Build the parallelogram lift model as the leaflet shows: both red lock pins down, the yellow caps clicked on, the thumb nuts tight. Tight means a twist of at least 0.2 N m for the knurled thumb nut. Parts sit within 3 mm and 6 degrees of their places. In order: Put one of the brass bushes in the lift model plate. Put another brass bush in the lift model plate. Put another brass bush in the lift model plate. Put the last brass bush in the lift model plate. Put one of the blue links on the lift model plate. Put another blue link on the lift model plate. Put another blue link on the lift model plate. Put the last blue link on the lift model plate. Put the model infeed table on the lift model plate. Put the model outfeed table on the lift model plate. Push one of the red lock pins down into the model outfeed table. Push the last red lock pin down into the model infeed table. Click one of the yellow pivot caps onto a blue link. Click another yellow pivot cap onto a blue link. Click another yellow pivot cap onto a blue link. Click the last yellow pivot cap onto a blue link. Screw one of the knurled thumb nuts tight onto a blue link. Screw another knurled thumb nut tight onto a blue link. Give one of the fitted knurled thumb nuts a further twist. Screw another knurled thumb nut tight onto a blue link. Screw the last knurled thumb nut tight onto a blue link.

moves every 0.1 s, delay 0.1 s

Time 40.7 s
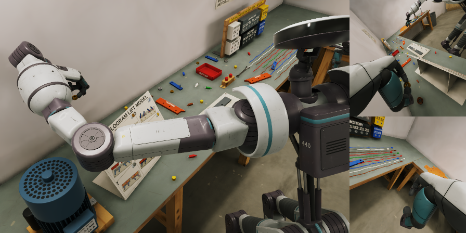C542 R746735626500600500538500592023t525528633i525589635m508554593e771660491 L397684477500600500421500439007t524462634i526425636m509444582e442656386

B506474516
B506472517
B507470518
B508468519
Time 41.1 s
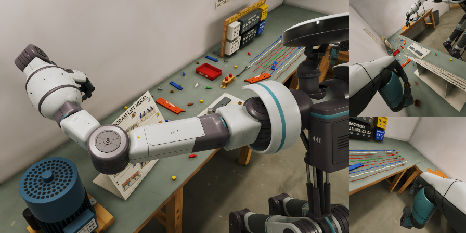C542 R746735637500600500534500594023t525528633i525589635m508554593e776660504 L404684473500600500424500436007t524462634i526425636m509444582e453656383

B508467521
B508466521
B508464522
B509463523
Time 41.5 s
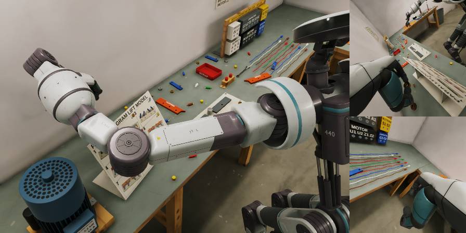C542 R745735652500600499528500596023t525528633i525589635m508554593e783660520 L413684468500600500428500431007t524462634i526425636m509444582e467656381

B509462524
B510461524
B510460524
B510459525
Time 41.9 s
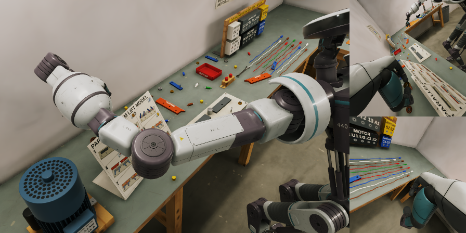C542 R742735669500600500521500598023t525528633i525589635m508554593e789660540 L424683462500600500432500426007t524462634i526425636m509444582e483656380

B510459526
B510458526
B510458526
B510458525
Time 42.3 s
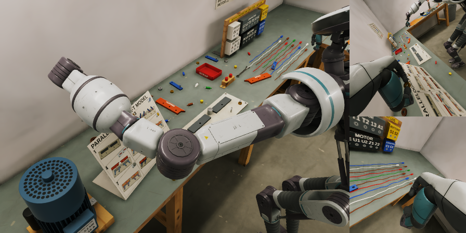C542 R738735685500600500515500599023t525528633i525589635m508554593e794660562 L435683458500600500437500422007t524462634i526425636m509444582e501656379

B510458526
B510458526
B510459526
B510459525
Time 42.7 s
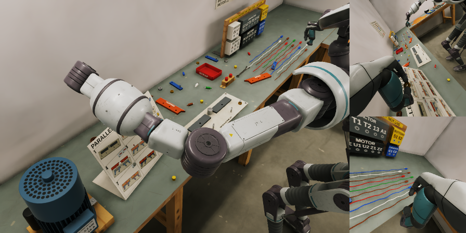C542 R733735703500600500507500600023t525528633i525589635m508554593e798660584 L447683453500600500444500417007t524462634i526425636m509444582e520656380

B510459525
B509460524
B509461524
B509462523
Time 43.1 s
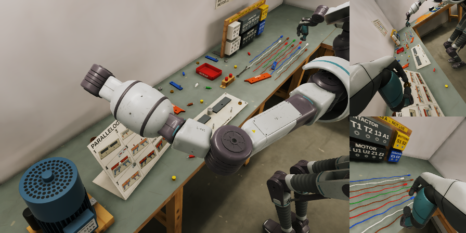C542 R726736722501600500499500600023t525528633i525589635m508554593e800660606 L461683450500600500450500413007t524462634i526425636m509444582e537656382

B509463523
B509465522
B508466521
B508467520
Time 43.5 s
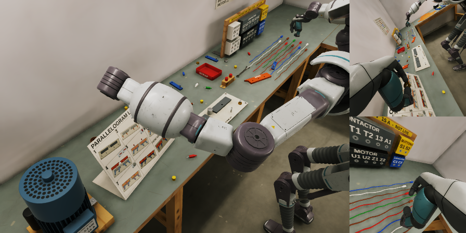C542 R718736736501600500493500600023t525528633i525589635m508554593e800660626 L472683448500600500456500410007t524462634i526425636m509444582e553656385

B507469519
B507471518
B506473517
B506474516
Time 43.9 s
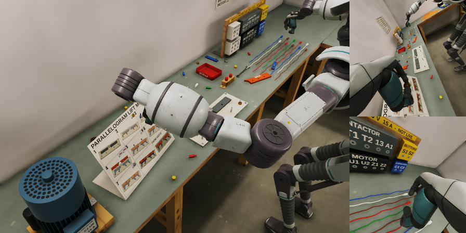C542 R713736747501600500488500599023t525528633i525589635m508554593e800660643 L481683447500600500461500408007t524462634i526425636m509444582e566656389

B505476515
B505478513
B505481512
B504483510
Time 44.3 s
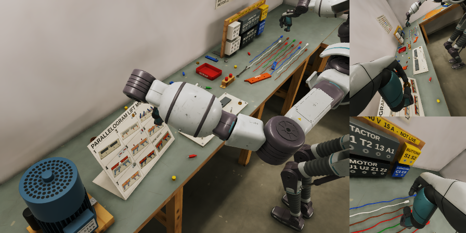C542 R707736756501600500484500599023t525528633i525589635m508554593e798660656 L489683446500600500465500406007t524462634i526425636m509444582e576656392

B503485509
B503487508
B502490507
B502492505
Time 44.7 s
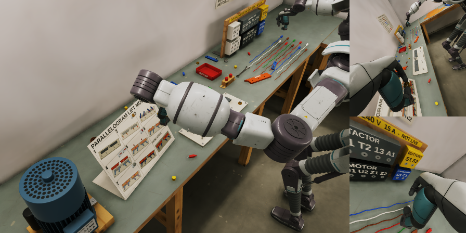C542 R703735762501600500481500598023t525528633i525589635m508554593e797660664 L494683446500600500467500405007t524462634i526425636m509444582e582656394

B501495503
hold
hold
hold
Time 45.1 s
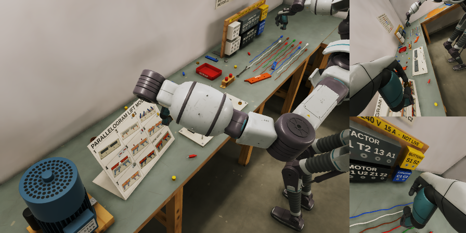C542 R702736764501600500480500598023t525528633i525589635m508554593e797660667 L495683446500600499468500405007t524462634i526425636m509444582e585656395

L503506504500502500500
L508514511500505500500
L514524519500509500500
L518531524500512500500
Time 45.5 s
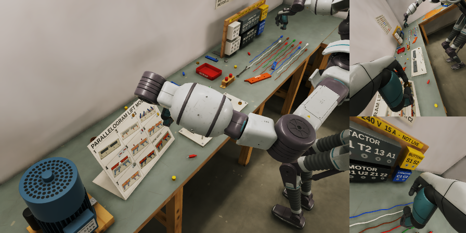C542 R702735764501600500480500598023t525528633i525589635m508554593e797660667 L497687449500600499464500407007t524462634i526425636m509444582e585656395

L521538529500515500500t500497499i501504498m500501501
L523543533500516500500m500501500
L525546535500517499500t500496498i501505497m500500499
L525545535501517499500t500495498m500499498
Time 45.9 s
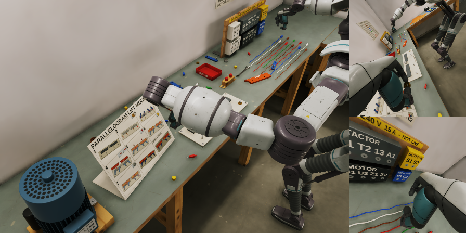C542 R702735764501600500480500598023t525528633i525589635m508554593e797660667 L506704461500600499445499417007t524463634i527425635m509445582e586657394

L525544534501517500500t500494498i501506497m500499498
L525544534501517500500t501493498m500500498
L526545534500517500500
L525545535500517499500m500500499
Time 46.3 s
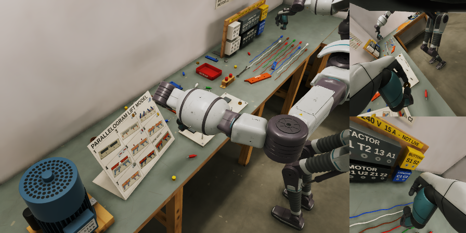C542 R702735764501600500480500598023t525528633i525589635m508554593e797660667 L517722475500600499426499433007t524462634i527425635m509444580e583659397

L525545535501517500500
L525545534501517500500
L525544532500517500500e480506521
L523542531500515500500
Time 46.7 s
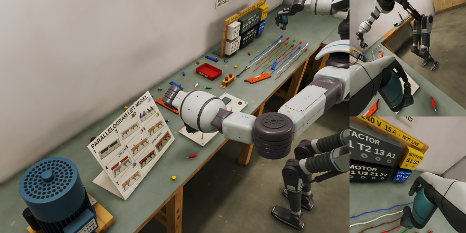C542 R702735764501600500480500598023t525528633i525589635m508554593e797660667 L527742490500600499411499454007t524462634i527425635m509444579e576662403

L518536526500510500500
L515531519
L508522511501501500500
L504514505
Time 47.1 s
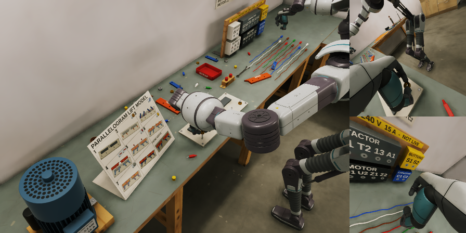C542 R702736764501600500480500598023t525528633i525589635m508554593e797660667 L535756500500600499406499465007t524462634i527425635m509444579e570665411

L501508501
L500504501
L500502501
hold
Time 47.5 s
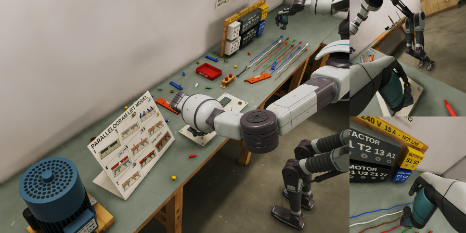C542 R702735764501600500480500598023t525528633i525589635m508554593e797660667 L535760500500600500406500465007t524462634i527425635m509444579e569666413

hold
hold
L501500505
L501501510
L501505511
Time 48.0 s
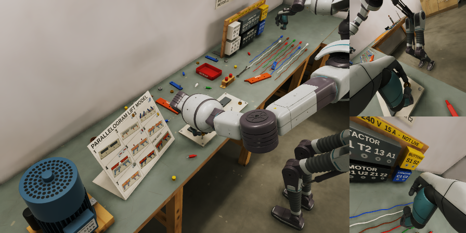C542 R702735764501600500480500598023t525528633i525589635m508554593e797660667 L535760502500600500406500465007t524462634i527425635m509444579e569666413

L501508507
L501507503
L500505500
L500506500
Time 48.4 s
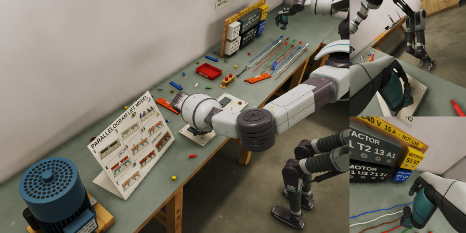C542 R702736764501600500480500598023t525528633i525589635m508554593e797660667 L536762504500600499406500465007t524462634i527425635m509444579e567667415

L500509500
L500512500
L500514500
L500514500
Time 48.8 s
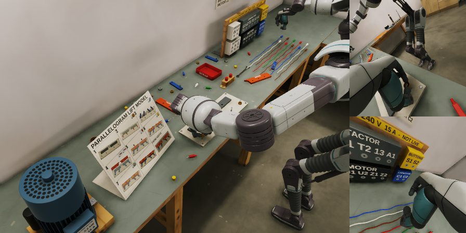C542 R702735764501600500480500598023t525528633i525589635m508554593e797660667 L536766504500600500406500465007t524462634i527425635m509444579e566668416

L500514500
L500510500t501494498i501505498
L501506500t501496498i501504498
L501503500t500499499i500501499
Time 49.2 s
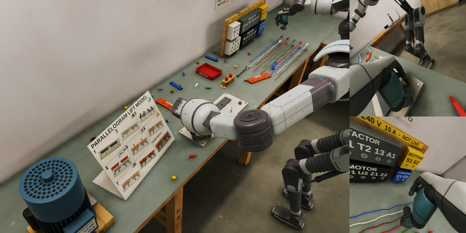C542 R702735764501600500480500598023t525528633i525589635m508554593e797660667 L536771504500600500406500465007t524462634i527425635m509444579e566670417

Lt499500500i499500500
L500501500t500500501i500499500
Lt500501500i500499500
Lt500501500i500498500
Lt500503500i499496500
L500501500t500507502i498491501m500501504
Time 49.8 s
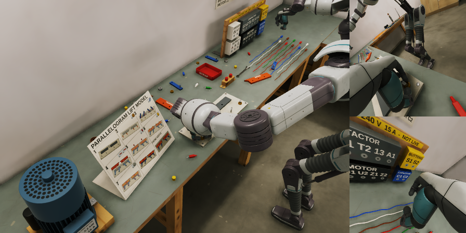C542 R702735764501600500480500598023t525528633i525589635m508554593e797660667 L536771504500600500406500465010t524464633i527424634m509444579e566670417

Lt500508502i498489501m500501508
Lt500507500i499490501m500502509
Lm500500508
Lt500500499i500498500m500500507
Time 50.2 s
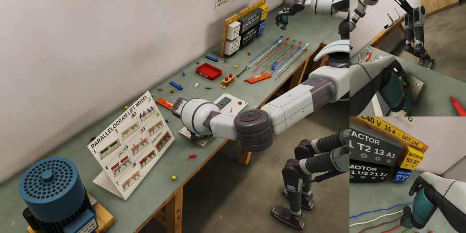C542 R702735764501600500480500598023t525528633i525589635m508554593e797660667 L536771504500600500406499465022t524472634i525414635m509446588e566670418

Lt500497499i500501500m500499504
Lt500494499i500504500m500500499
Lt501493498i501506499m500501496
Lm500500496
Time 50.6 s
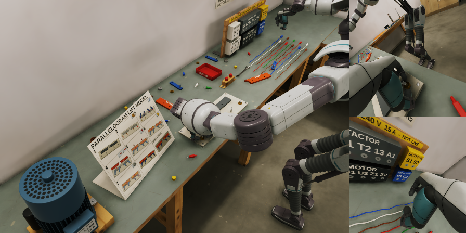C542 R702736764501600500480500598023t525528633i525589635m508554593e797660667 L536772504500600500406500465018t524469633i526415634m509446591e566670418

L500497500t500497499m500500498e500494499
L500488500t500502501i500498501m500500501
L500478500t500507502i499493502m500500504
L500471500500499500500t500508502i499492502m500500504
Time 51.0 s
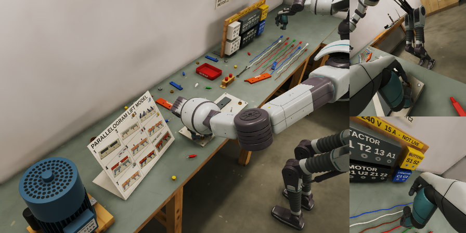C542 R702735764501600500480500598023t525528633i525589635m508554593e797660667 L536769504500600500406500465013t525466632i526418634m509446589e566669417

L497471506500496500500t499502501i499498501
L493477518500491500500t500499500
L486485532500485500500
L481492545500480500500
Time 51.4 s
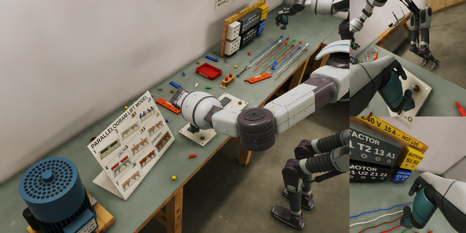C542 R702735763501600500480500598023t525528633i525589635m508554593e797660667 L534758509499600500410499457019t524470633i525414635m509446592e567667415

L478496553500476500500e485502523
L477498556501475500500e484502526
L477499556501474500500e484502528
L477500556501474500500
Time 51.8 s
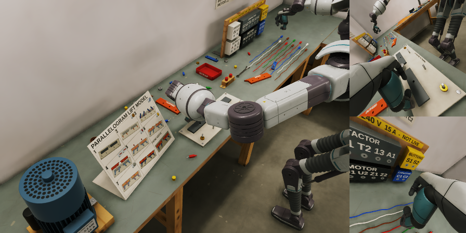C542 R702736764501600500480500598023t525528633i525589635m508554593e797660667 L525756531500600499429499429019t524469633i525414635m509446592e560668425

L477500556501474501500
L477501556501475501500
L477500557501475502500e487499530
L476500557501474502500e486496534
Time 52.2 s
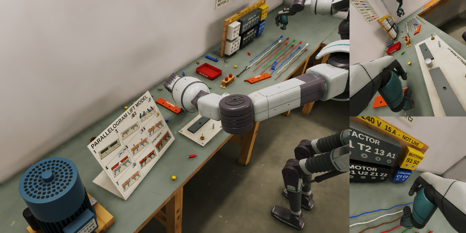C542 R702735764501600500480500598023t525528633i525589635m508554593e797660667 L516756554501600499459499409019t524469633i525414635m509446592e554670438

L477499557501474502500e487496535
L477500557501474501500e488496538
L477501557501474501500e488493543
L476501557501474502500e489490546
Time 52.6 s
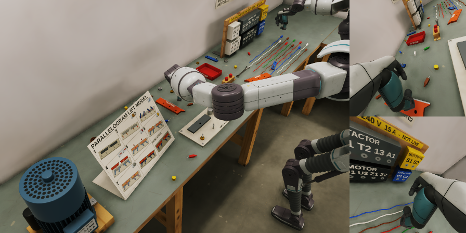C542 R702735764501600500480500598023t525528633i525589635m508554593e797660667 L506756577501600499496499400019t524469633i525414635m509446592e549668454

L477504556501476502500e490490551
L478509554501477502500e492494554
L481514547501482502500e495498551
L486520534
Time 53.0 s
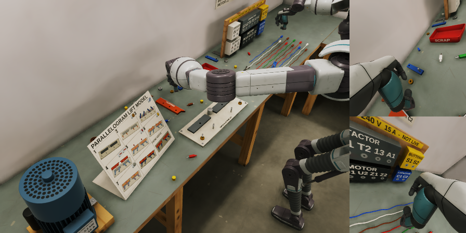C542 R702736764501600500480500598023t525528633i525589635m508554593e797660667 L497758600501600499529499404019t524469633i525414635m509446592e545665475

L490521520
L495519508
L498513502
L500508499500499501500
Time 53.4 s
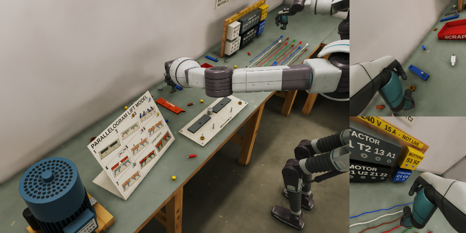C542 R701736764501600500480500598023t525528633i525589635m508554593e797660667 L494766608500600500533500406019t524469633i525414635m509446592e545669487

hold
L500501501
hold
hold
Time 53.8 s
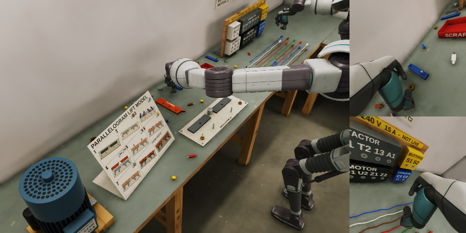C542 R702735764501600500480500598023t525528633i525589635m508554593e797660667 L494768608500600500534500406019t524469633i525414635m509446592e545670487

hold
L501507500
L502514500
L502516500
L500512500
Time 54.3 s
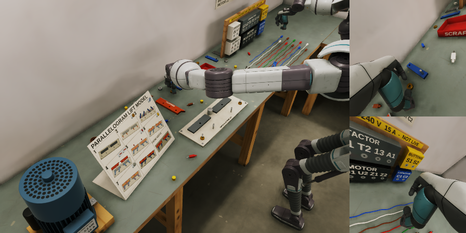C542 R702735764501600500480500598023t525528633i525589635m508554593e797660667 L494770608500600500534500406019t524469633i525414635m509446592e545672488

L500509500e501503502
L500507500e500501503
Le500500502
hold
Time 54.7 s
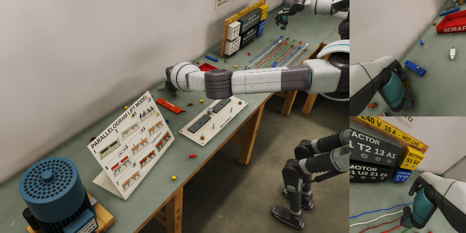C542 R702735764501600500480500598023t525528633i525589635m508554593e797660667 L494774608500600500534500406019t524469633i525415635m509446592e545673489

Lt500499500i500501500
Lt500496500i501505500
hold
Lt500496500
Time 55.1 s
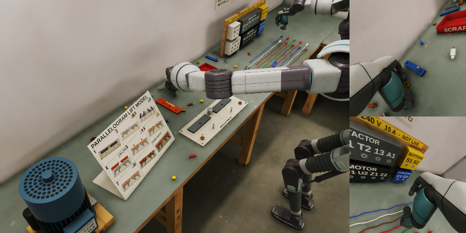C542 R702735764501600500480500598023t525528633i525589635m508554593e797660667 L494774608500600500534500406017t525468633i526416635m509446592e545673489

Li500504501
Li500504501
Lt499498500i500504501
Lt500497500i501505500
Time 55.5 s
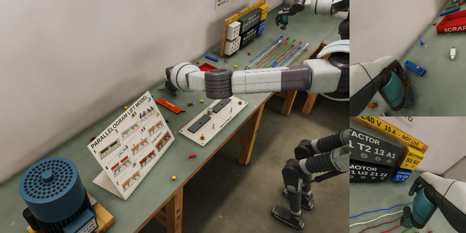C542 R702735764501600500480500598023t525528633i525589635m508554593e797660667 L494774608500600500534500406010t525464633i526422635m509446592e545673489

Lt500497500i501505500
Lt500501500i500501500
Lt500498499i500502499m500500499
Lt500496498i500504498m500501496
Lt501494498
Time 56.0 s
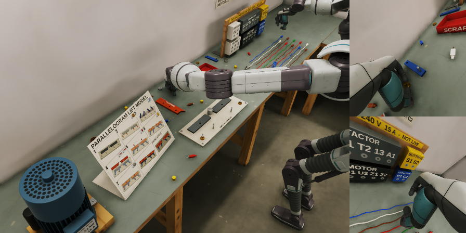C542 R702735764501600500480500598023t525528633i525589635m508554593e797660667 L494774608500600500534500406008t524464633i527425635m509446592e545673489

Lt501493498i501506498m500500496
Lm500500496
Lm500500496
Lm500500496
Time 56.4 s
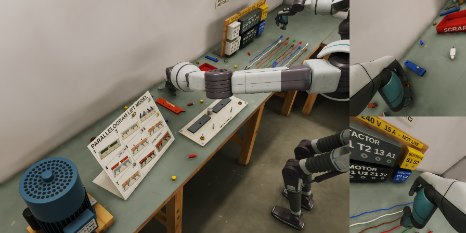C542 R702735764501600500480500598023t525528633i525589635m508554593e797660667 L494775608500600500534500406006t524462633i527425635m509446587e545673489

L499500500m500500496
L500492500500502500500
L501482498500504500500m500500497
L504469493500509500500
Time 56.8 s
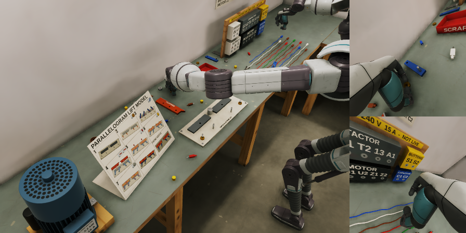C542 R702735764501600500480500598023t525528633i525589635m508554593e797660667 L494774608500600500534500406006t524462633i527425635m509446583e545673489

L509463486500514500500m500499498e499490476
L518465474500519500500e501491463
L526472462500521499500e503494454
L532482453500523499500m500499499e506499449
